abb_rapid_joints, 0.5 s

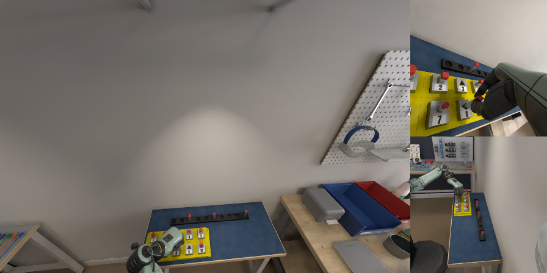R joints -40 -7 112 -44 -97 66, 445 120 64, 2 -16 -99, 80 -59 11, 0, tips 20 43 148, 22 70 150, 8 54 76, -14 51 68. Torso joints 788. Base. Head -5 31. Camera 120 -7 921, 85 -7 -52, -8 -100 0
MoveAbsJ [-40.5,-6.7,112.3,-44.1,-97.4,65.6], vmax, fine, tool0;
g_MoveTo 0.4;
Set_thumb [20.0,42.7,148.0];
Set_index [21.8,70.4,149.7];
Set_middle [8.4,54.1,76.0];
Set_ring [-13.6,51.4,67.8];
Set_torso [787.8];
Set_base [0.0,0.0,0.0];
Set_head [-4.5,31.4];

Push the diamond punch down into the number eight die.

MoveAbsJ [-40.3,-6.9,111.5,-43.9,-96.6,66.1], vmax, fine, tool0;
g_MoveTo 0.0;
Set_thumb [22.2,51.3,146.1];
Set_index [22.9,61.8,147.5];
Set_middle [8.3,53.3,76.5];
Set_ring [-13.6,51.4,67.7];
